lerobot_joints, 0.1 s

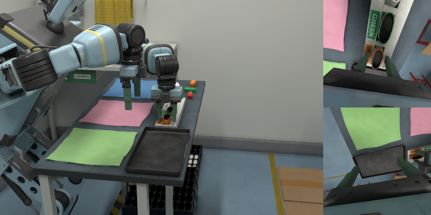R joints 148 48 -97 103 -72 97 -125, 505 -250 188, 0 0 -100, 0 100 0, 110. L joints 122 -2 -86 60 86 -93 -27, 581 -49 40, 0 0 -100, 100 1 0, 46. Torso joints 296. Base. Camera 811 -1400 642, -17 91 -38, 98 18 -2
{"right_j1.pos": 148.2, "right_j2.pos": 48.3, "right_j3.pos": -96.8, "right_j4.pos": 102.6, "right_j5.pos": -72.0, "right_j6.pos": 97.4, "right_j7.pos": -125.4, "right_grip.pos": 100, "left_j1.pos": 121.6, "left_j2.pos": -2.3, "left_j3.pos": -86.1, "left_j4.pos": 60.2, "left_j5.pos": 86.0, "left_j6.pos": -92.5, "left_j7.pos": -27.2, "left_grip.pos": 41, "t1.pos": 296.1, "forward.pos": 0.0, "left.pos": 0.0, "turn_left.pos": 0.0}

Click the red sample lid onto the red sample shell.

{"right_j1.pos": 148.2, "right_j2.pos": 48.3, "right_j3.pos": -96.8, "right_j4.pos": 102.7, "right_j5.pos": -72.0, "right_j6.pos": 97.4, "right_j7.pos": -125.4, "right_grip.pos": 100, "left_j1.pos": 122.8, "left_j2.pos": -2.2, "left_j3.pos": -85.1, "left_j4.pos": 60.4, "left_j5.pos": 86.6, "left_j6.pos": -93.9, "left_j7.pos": -27.2, "left_grip.pos": 41, "t1.pos": 296.1, "forward.pos": -0.2, "left.pos": -0.1, "turn_left.pos": 0.0}
